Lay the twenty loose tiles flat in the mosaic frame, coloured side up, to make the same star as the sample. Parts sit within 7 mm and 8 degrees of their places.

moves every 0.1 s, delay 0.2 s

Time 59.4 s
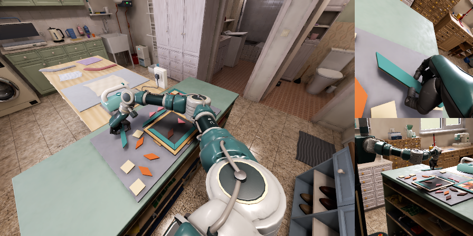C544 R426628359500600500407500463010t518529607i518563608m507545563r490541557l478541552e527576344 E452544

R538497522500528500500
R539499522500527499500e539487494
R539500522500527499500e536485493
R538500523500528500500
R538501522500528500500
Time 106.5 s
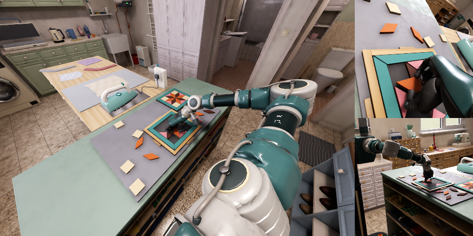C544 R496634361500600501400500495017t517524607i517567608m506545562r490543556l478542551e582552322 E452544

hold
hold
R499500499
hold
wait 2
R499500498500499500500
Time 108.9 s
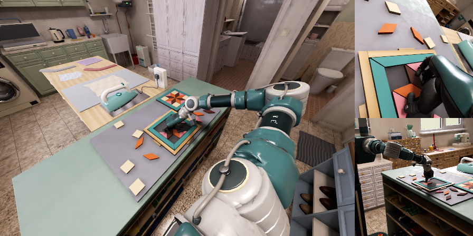C544 R489634359500600501400500494026t516518607i516575608m506543568r490542559l479539553e578556326 E452544

R448498483r500500502l501500502
R447500482r500500502l501500502e466522520
R448502482r500500502
R449504483500500500500r500500502l500500502
R457508485r500500502
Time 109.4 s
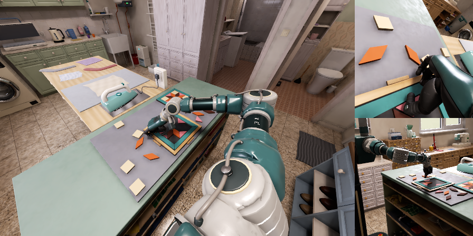C544 R464633351500600501400500494027t516518606i516576608m506543574r490541564l479539557e563568336 E452544

R465509488l500500502
R478510491
R488509494
R496506497
hold
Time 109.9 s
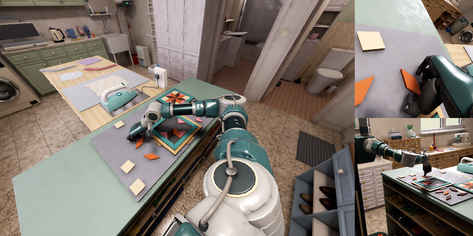C544 R446637346501600500400501494027t516518606i516576608m506543574r490541566l478539560e550576340 E452544

hold
hold
R500503499t501505500i501494500
R500506499t501509500i501492500
Rt500502500i500498500m500500499l500500499
Rt500498500i500499500m500500501l501500500
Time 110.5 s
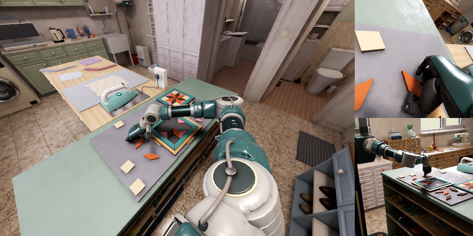C544 R446639346500600500400500494025t516519606i516575608m506543574r490541566l478539560e549577340 E452544

Rt499495500
Rt500499500i501496499m500500499l501500500
Rt500503499i501494498m500500497r500500497l500500498
Rt501504500i501497500m499500500r500499500l500501500
Rt501505500i500499501m500500501l500500501
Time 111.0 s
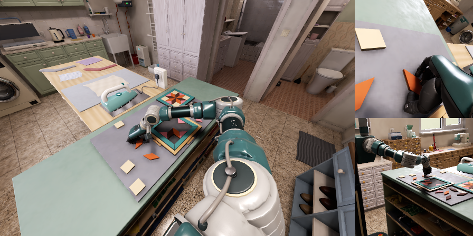C544 R446640346500600500400500494021t516520606i517570607m506543574r490541566l479539560e549577340 E452544

Rt500501500i500499500r500500501l500500501
R500500498t500503499i500496499m500500498r500501498l500500498
R500500499t500505498i501494497m500500497r500500497
R501495499i501494498m500500497r500500497l501500497
R504489501500501500500m500500497r500500497l501501497
R510483504500504501500m500500497r500500497
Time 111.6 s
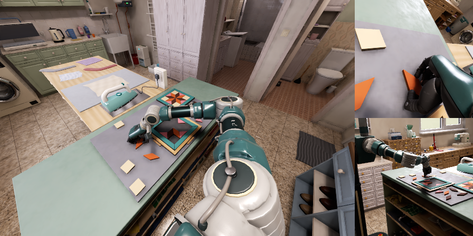C544 R446640346500600500400500494017t517524607i517568607m506543571r490540563l479539557e549577340 E452544

R516483508500509500500m500500497r500500497l500500498
R521485510500513500500m500500497r500500497l500500498
R523488512501516500500
R524492513501517500500m500500497r500501498l500501498
R524494513500518500500
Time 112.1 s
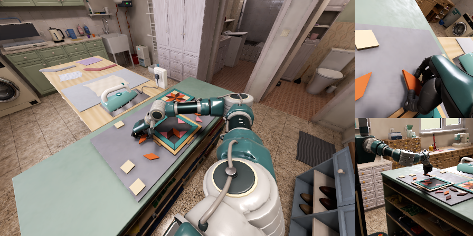C544 R453633350500600500400500508016t517524607i517568608m506543567r490540559l479540554e556573338 E452544

R525496513500518500500
R525497513500517499500i501493497m500501498r499501499l500501499
R525498513501517499500
R525499514501517500500
R526501513501517500500r500501499
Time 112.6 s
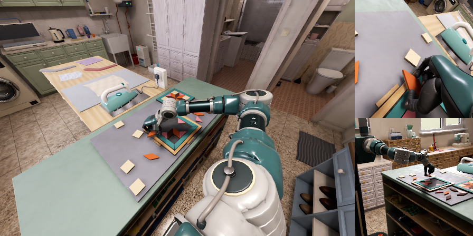C544 R466631357500600500407500538017t517524607i517568608m506544563r490541557l478541552e566566334 E452544

R525502513500517500500
R522503511500515499500
R519504510500512499500
R514505507501508500500
R510505504
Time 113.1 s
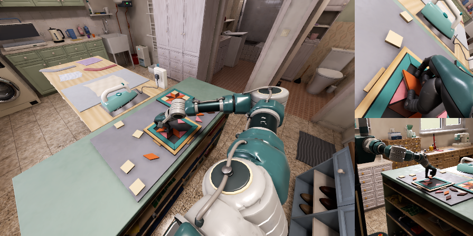C544 R478632364501600501422500563017t517524607i517568608m506544563r490542556l478542551e573561330 E452544

R506504501500501500500
hold
hold
hold
R499500499
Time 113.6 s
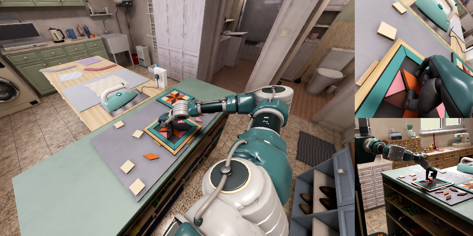C544 R482634367501600501426500567017t517524607i517568608m506544563r490542556l478542551e575560328 E452544

R499502499
R499505499
R500506498
R500504498t499503499m500501500r500501500
hold
hold
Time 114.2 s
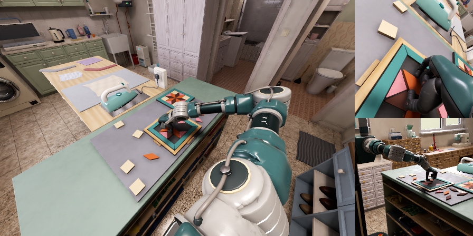C544 R482636367501600501425500567017t517524607i517568608m506544563r490542556l478542551e575560329 E452544

hold
Rt500502499i501497499
R500498499t500500499i500500501
Rt500499500i500501500
R500498498t500498500i500502500
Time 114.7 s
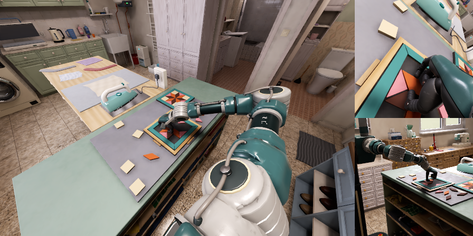C544 R481636367501600501425500567018t517524607i518568608m506545563r490543556l478542551e575561329 E452544

R497496495t499496500i499505499m500499502r500499501l500499501
R494493490t499492501i499509500m500499505r500500503l500500503
R487491483t499491503i498510503m500500506r500498505l501498505
R481491475500499500500m500500506r500499503l500499503
R474492467500498500500i499504502m500500505r500497504l501498504
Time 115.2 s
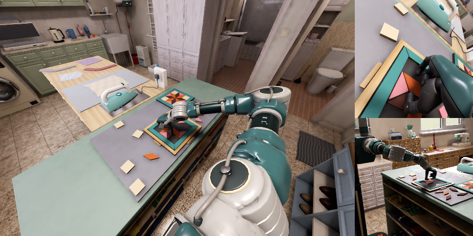C544 R479634363501600501426500567030t516516608i516577609m506544567r490542559l478541554e574561329 E452544

R471494461500497500500m500499505r500498504
R469496458500497500500l501499503
R469497458500497500500r500500502e474516513
R468498459
R469499459500497500500r500501501
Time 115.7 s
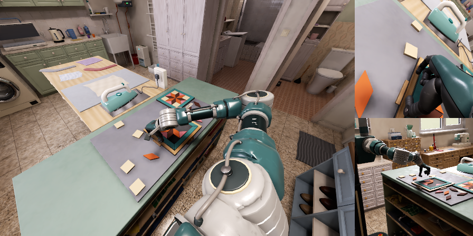C544 R466631347501600501423500564034t515513610i515581611m506544574r490539564l479539559e568567333 E452544

R469502458500497500500r500501501
R469503458500497501500
R469505459500497501500
R470506460500497500500
R474508465
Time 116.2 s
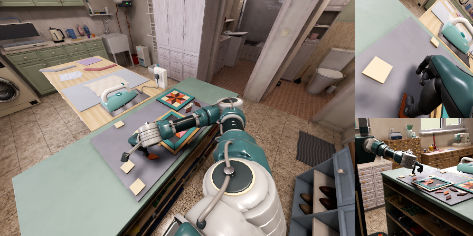C544 R450632327500600501420500560034t515513610i515581611m506544574r490540566l479539559e550578339 E452544

R479510472500499500500
R487511481e481510499
R494509489e491505499
R498505495
hold
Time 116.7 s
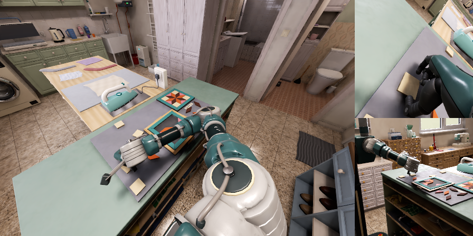C544 R439637313500600500419500558034t515513610i515581611m506544574r490540566l479539559e532589340 E452544

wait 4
R500499500
hold
hold
hold
R500505498
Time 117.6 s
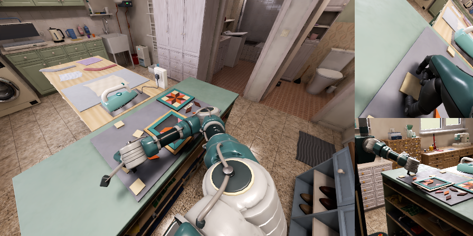C544 R439638313500600500418500558034t515513610i515581611m506544574r490540566l479539559e531590340 E452544

R500508498500499500500
R500507498
hold
hold
hold
R500501498t501505497i501495497
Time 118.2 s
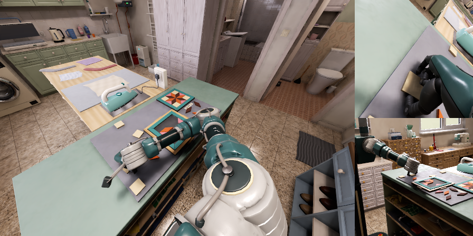C544 R439640313500600500418500557034t515513610i515581611m506544574r490540566l479539559e532591339 E452544

R500502498
Ri501496498
Rt499500500i500501500
Rt500501500i500499500m500500499r500500499
Rt500504500i500496499m500500497r500500497l500501498
Rt501506499i501494498l501500497
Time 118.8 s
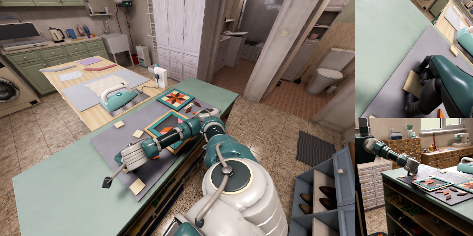C544 R439641312500600500418500557029t516516608i516577608m506544574r490540566l479539559e532591339 E452544

Rm500500497r500500497l501500497
Rt501508498i501493498m500500497r500500497l501501497
R501498499m500500497r500500497l501500498
R502493501m500500497r500500497l500500498
R506486503m500500497r500500497l500500498
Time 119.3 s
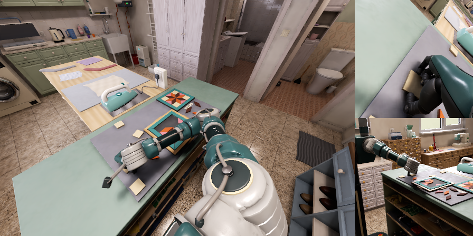C544 R439641312500600500418500557027t517518607i516576607m506544569r490540561l479540555e532591339 E452544

R514482509
R524481515500501500500m500500497r500501498l500501498
R536483523499502500500
R543486529499503500500
R547490532499503500500m500501498r499501499l500501499
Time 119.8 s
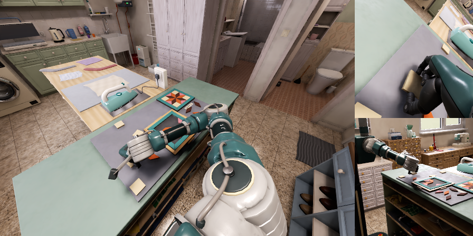C544 R446634318500600500419500558026t517518607i516576607m506544565r491541558l479540552e539586340 E452544

R547494531499503500500
R547497531500503500500
R547499531500503500500r500502499l500501500
R547501532499503501500
R546503531499503501500
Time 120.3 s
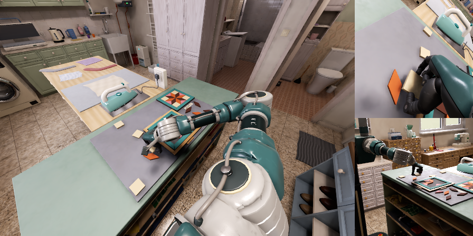C544 R470630334499600499422500562027t517518607i516576607m506545563r490542557l478541551e567567333 E452544

R541504528500503500500
R533505522500502500500
R522506515e511487488
R514506508e508495492
R506504503
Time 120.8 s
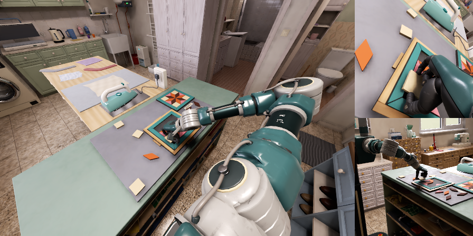C544 R491632349498600498424500565027t517518607i516576607m506545563r490543556l478542551e584549320 E452544

R502501500
hold
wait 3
R499500498
hold
hold
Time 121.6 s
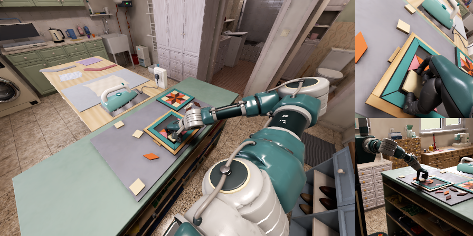C544 R493634350498600498424500565027t517518607i516576607m506545563r490543556l478542551e585549319 E452544

hold
R500502497501500499500
R501504497503500498500
R501506497
R500505498501500499500
R500503499
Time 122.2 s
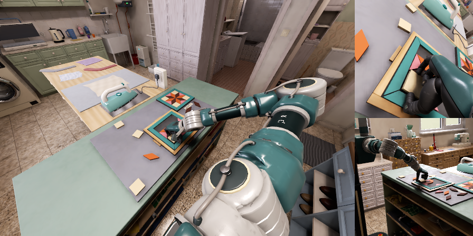C544 R493635349500600500424500565027t517518607i516576607m506545563r490543556l478542551e584550320 E452544

hold
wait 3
Rt500505499i501495499
R500498499t500502500i500498500
Rt500499500i500501500
R499498499i500501500
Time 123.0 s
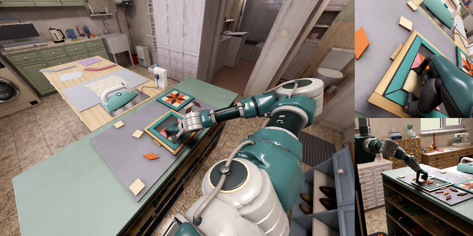C544 R493636349500600500424500565027t517518607i516576608m506545563r490543556l478542551e584550320 E452544

R494496500t499498500i500502500
R488493501500499500500t499497502i499502502
R477492503500497500500t499496503i499503503m500499503r500499502l500499501
R466492505500495500500m500499507r500500504l501498505
R454494508500493500500m500499508r500499504l500499503
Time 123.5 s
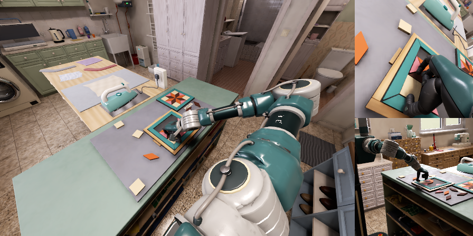C544 R488634351500600500423500564033t516514609i515580610m506544563r490543556l478542551e582553322 E452544

R447496510500491500500m500500506r500497504l501499505
R444498511500490500500m500500505r500498504l500499504
R444499511501490500500r500499505
R444502510501490501500l500499502
R446504509500491501500
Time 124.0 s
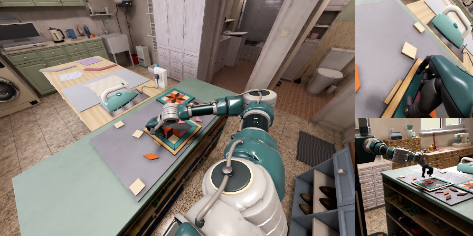C544 R465632355501600500415501553034t515513610i515581611m506543573r490540563l478540558e569565333 E452544

R453508508500492500500r500500501l501500501
R463509506501494500500
R477511503
R488510501501499501500
R495506500
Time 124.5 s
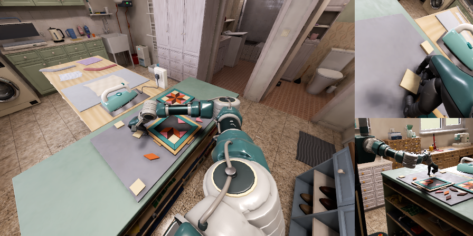C544 R441636360501600500409501541034t515513610i515581611m506543574r490540566l479539559e545579341 E452544

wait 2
R500500498500500500500
hold
R501504498e500497501
R501506498e499498501
R501505499
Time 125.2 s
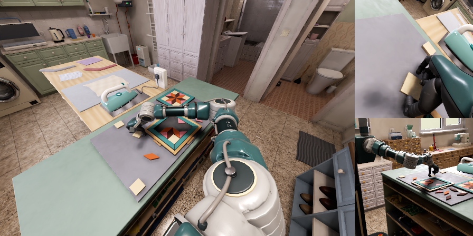C544 R440638361500600500408500540034t515513610i515581611m506543574r490540566l479539559e543580341 E452544

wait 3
R500499499
hold
R500498499
hold
hold
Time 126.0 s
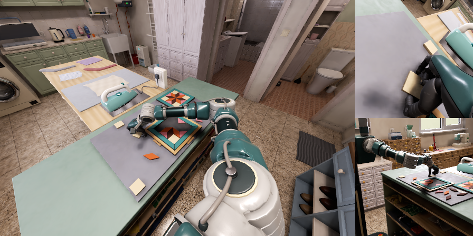C544 R440640361500600500409500540034t515513610i515581611m506543574r490540566l479539559e543580341 E452544

hold
R500501499t501505496i501495497
hold
R500501499i501496498
Ri500501499
Rt499502500i500498499r500500499l500500499
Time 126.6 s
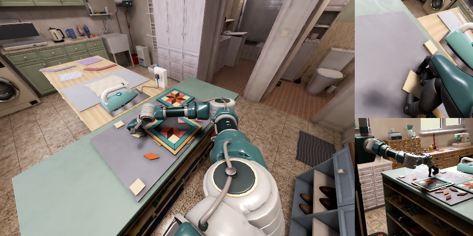C544 R440640361500600500408500540028t517517607i516577608m506543574r490540566l479539559e543580341 E452544

Rt500504499i501495498m500500497r500500497l500500498
Rt500505499i501493498l501500497
Rm500500497r500500497
Rt501506499i501493499m500500497r500500497l501500497
Rm500500497r500500497
R501494498m500500497r500500497l500500498
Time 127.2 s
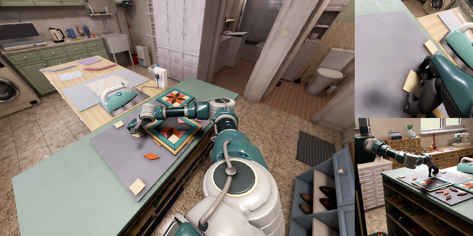C544 R440640361500600500409500540026t516518607i516576607m506543571r490540563l479539557e543580341 E452544

R502487499t500507499m500500497r500500497l500500498
R508478501500502500500
R515474503500504500500m500500497r500501498l500501498
R528477507499508500500
R538484510499512501500
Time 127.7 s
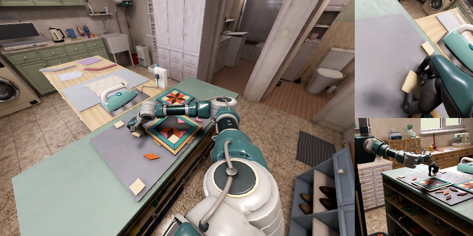C544 R441636361500600500409500541026t517518607i516575607m506544566r491540559l479539553e545578341 E452544

R545494511499514501500t500507498m500501498r499501499l500501499
R545502511499513500500
R540507510499511500500
R532508508499509500500r500501499l500501499
R521507505500506500500
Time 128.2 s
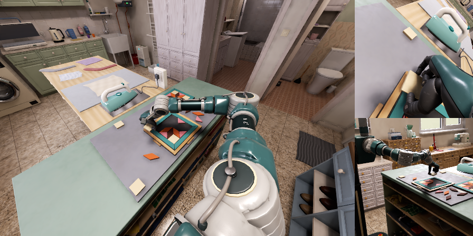C544 R462630367499600498420500560027t516518607i516575608m506545563r490541557l478541551e563569335 E452544

R513506502500503500500
R506503500
R503501499
hold
hold
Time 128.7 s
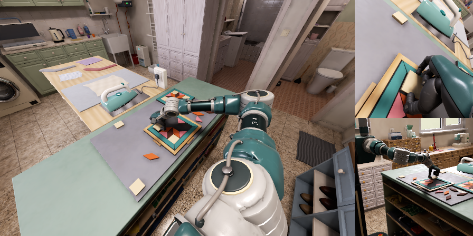C544 R470633370498600498424500565027t516518607i516575608m506545563r490542556l478542551e568566333 E452544

R500502499500499500500
R500504499500497500500
R500506499
R500505498
R500503498
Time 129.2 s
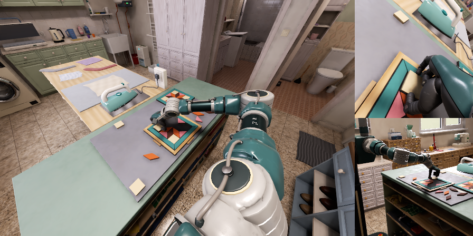C544 R470635370498600498423500564027t516518607i516575608m506545563r490542556l478542551e568567333 E452544

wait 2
Rt500505499i500495499r500501500
R500498499t500502500i500498500
Rt500499500i500501500r500499500
R499498499t499499500i500502500r500499500
R495496499t499498500i500502500
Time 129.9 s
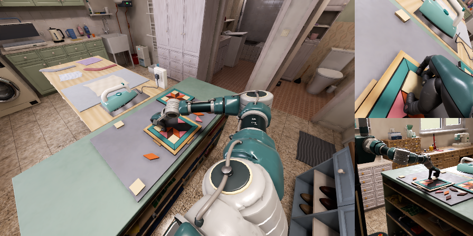C544 R470636370498600498423500563027t516518607i516576608m506545563r490543556l478542551e567567333 E452544

R488492500t499496503i499504503m500499502r500500502l500499501
R477491502m500499506l500499503
R466491504501502500500m500498507r500499506l501498506
R454493505t500499500m500499507r500499504l500499504
R447494507501503499500m500500506e451518516
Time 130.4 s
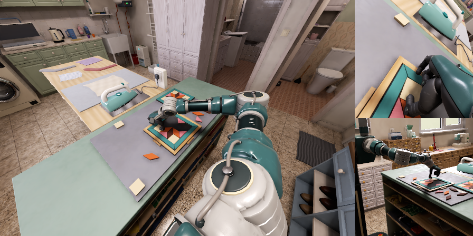C544 R464633371498600498423500564033t515514610i515580611m506543567r490542558l478541553e560571336 E452544

R444497507501503499500m500501504r500500502l500500502
R444498507501503499500
R445500506501503500500r500500502
R445500507502503500500r500500502l501500502
R445503507502503500500r500500502
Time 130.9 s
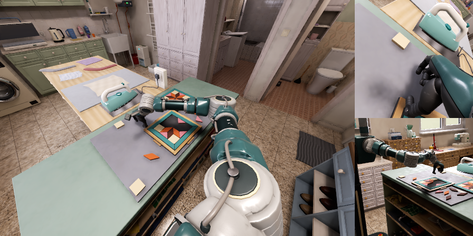C544 R440632375500600498426501567034t515513610i515581611m506543574r490541563l478540557e540578342 E452544

R446505507502503500500r500500502
R453508505l500499501e449503494
R463509504501501500500
R477510503501501500500
R488510501
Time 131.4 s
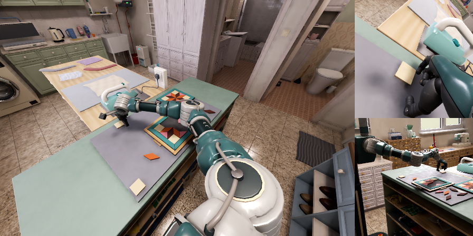C544 R413634379500600499429501570034t515513610i515581611m506543574r490541565l479539559e511583341 E452544

R496506500
R499502499
hold
hold
R500504498
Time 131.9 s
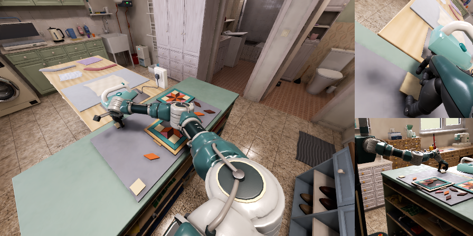C544 R406638380500600500430500571034t515513610i515581611m506543574r490541566l478539560e503584339 E452544

R500508498
hold
hold
hold
R501499498
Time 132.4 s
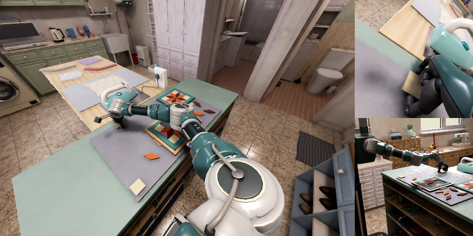C544 R406640380500600500430500571034t515513610i515581611m506543574r490541566l478539560e503585339 E452544

hold
Rt501505497i501495497
R500500499
hold
Rt500499500i500501500
Rt500502500i500499500m500500499r500500499l500500499
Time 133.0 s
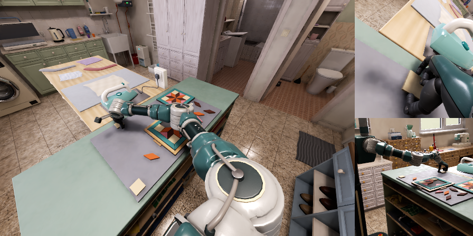C544 R406640380500600500430500571029t516516607i516577608m506543574r490541566l478539560e503585339 E452544

Rt500504500i500496499m500500497r500500497l501500497
Rt500506500i500494499
Rt500506499i501492498m500500497r500500497l501501497
Rt501507498m500500497r500500497l501501497
Rt501508498m500500497
R502496499m500500497r500500497l500500498
R504491499m500500497l500500498
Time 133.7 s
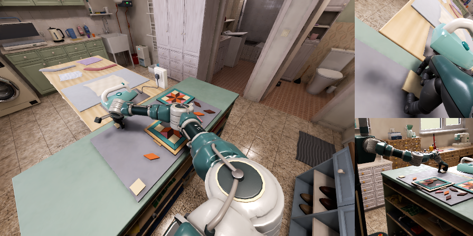C544 R406640380500600500430500571027t516518607i516576608m506544570r490541562l479540556e503585339 E452544

R512485501t500507498m500500497r499501497l500500498
R523482502
R536482504500499500500m500501497l500501499
R546485505
R552488506499498501500r500501499l500501499
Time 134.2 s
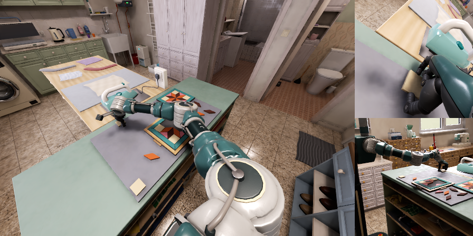C544 R411636381500600500430500571026t516518607i516576608m506544565r490541558l479540552e509583341 E452544

R554491506
R554493507499498500500e550487500
R553495507499498500500
R554497507499498500500
R554498506499498500500
